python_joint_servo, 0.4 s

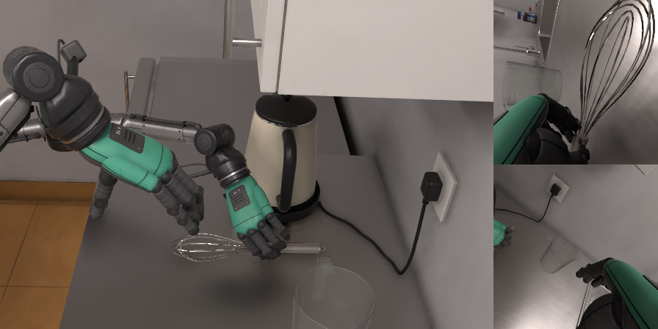R joints 152 31 -86 63 -88 100 -148, 585 -183 318, 0 0 -100, 100 0 0, 96, tips 15 -12 123, 21 106 124, 4 106 125, -13 107 122, -28 104 102. L joints 112 20 -80 51 105 -55 -76, 777 57 32, 59 1 -81, -1 100 0, 14, tips 16 -32 124, 21 -60 126, 4 -61 126, -12 -55 122, -28 -56 109. Torso joints 117. Camera 659 -763 821, 6 80 -59, 100 -4 6
right.servo_j([2.657, 0.541, -1.503, 1.098, -1.530, 1.744, -2.578])
right.gripper.move(0.096)
right.move_thumb(0.015, -0.012, 0.123)
right.move_index(0.021, 0.106, 0.124)
right.move_middle(0.004, 0.106, 0.125)
right.move_ring(-0.013, 0.107, 0.122)
right.move_little(-0.028, 0.104, 0.102)
left.servo_j([1.961, 0.356, -1.400, 0.882, 1.840, -0.962, -1.324])
left.gripper.move(0.014)
left.move_thumb(0.016, -0.032, 0.124)
left.move_index(0.021, -0.060, 0.126)
left.move_middle(0.004, -0.061, 0.126)
left.move_ring(-0.012, -0.055, 0.122)
left.move_little(-0.028, -0.056, 0.109)
torso.move(0.117)

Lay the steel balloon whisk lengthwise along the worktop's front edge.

left.servo_j([1.989, 0.339, -1.382, 0.852, 1.841, -1.001, -1.323])
left.gripper.move(0.000)
left.move_thumb(0.016, -0.043, 0.121)
left.move_index(0.020, -0.053, 0.123)
left.move_middle(0.004, -0.056, 0.124)
left.move_ring(-0.012, -0.054, 0.122)
